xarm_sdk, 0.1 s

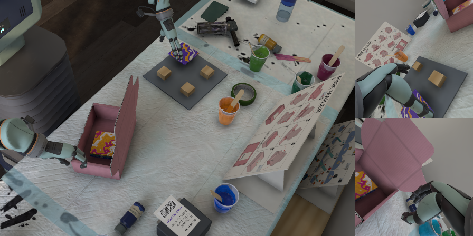R 483 -233 162, 19 9 -98, 89 41 21, 34, tips 13 16 105, 18 62 105, 3 62 105. L 459 350 109, 0 0 -100, -90 45 0, 81, tips 13 12 103, 20 -108 94, 3 -108 100. Base. Camera 928 -532 1089, -24 52 -82, 88 48 5
right.set_servo_cartesian([482.7, -233.2, 162.5, 168.0, 0.0, 114.8])
right.set_gripper_position(359)
right.move_thumb(12.9, 15.7, 104.7)
right.move_index(17.9, 62.5, 105.2)
right.move_middle(3.4, 62.3, 105.2)
left.set_servo_cartesian([459.3, 349.6, 108.9, 179.7, 0.0, -116.5])
left.set_gripper_position(850)
left.move_thumb(12.7, 11.8, 102.7)
left.move_index(20.4, -107.5, 94.3)
left.move_middle(3.3, -108.1, 100.4)
base.move(0.0, 0.0, 0.0)

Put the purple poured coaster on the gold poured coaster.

right.set_servo_cartesian([482.7, -233.2, 162.6, 168.0, 0.0, 114.8])
right.set_gripper_position(355)
right.move_thumb(12.9, 16.0, 104.6)
right.move_index(17.8, 62.3, 105.2)
right.move_middle(4.1, 62.2, 104.6)
left.set_servo_cartesian([476.3, 390.4, 105.6, 179.8, 0.3, -107.8])
left.move_thumb(12.6, 11.7, 103.1)
left.move_index(20.5, -107.7, 94.4)
base.move(0.0, 0.1, 0.0)
